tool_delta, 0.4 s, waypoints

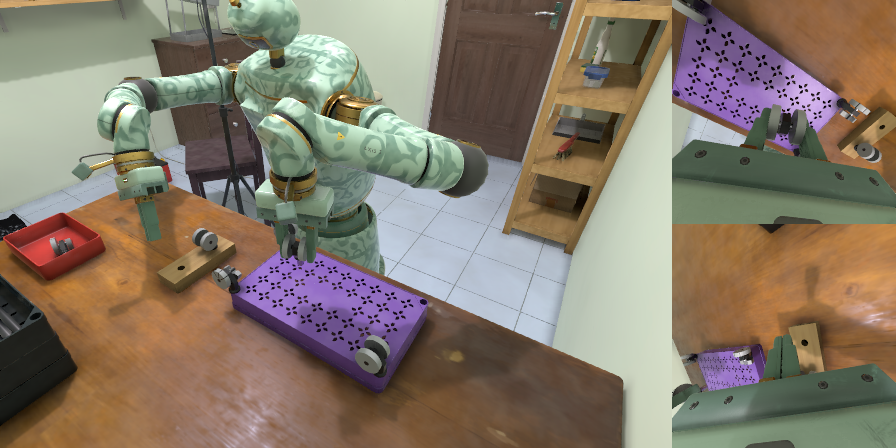R -348 420 568, 18 88 -45, -75 42 52, 0. L -63 396 485, -1 100 0, -97 -1 25, 36. Base. Camera 549, 0 57 82, 100 0 0

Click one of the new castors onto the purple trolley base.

R500500499500500500505 L499500499500500500490 B506520622
